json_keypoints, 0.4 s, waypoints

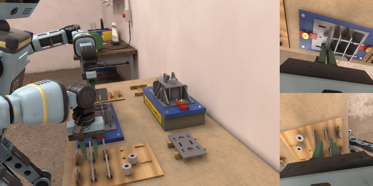R 383 -432 93, 0 0 -100, -100 1 0, 23. L 429 67 139, -1 0 -100, -1 -100 0, 6. Base. Camera 411 -1134 536, 20 92 -33, 97 -24 -7
{"right": {"points": [382.5, -431.1, 213.5, 404.3, -431.8, 93.5, 360.8, -431.4, 93.5]}, "left": {"points": [429.3, 66.7, 259.0, 428.5, 54.2, 139.0, 428.7, 80.0, 139.1]}, "base": [0.0, 0.0, 0.000]}

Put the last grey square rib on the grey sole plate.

{"right": {"points": [382.3, -431.3, 213.5, 404.0, -431.9, 93.5, 360.5, -431.5, 93.5]}, "left": {"points": [429.6, 66.8, 243.2, 428.8, 57.1, 123.2, 428.9, 77.1, 123.3]}, "base": [0.0, 0.1, 0.000]}
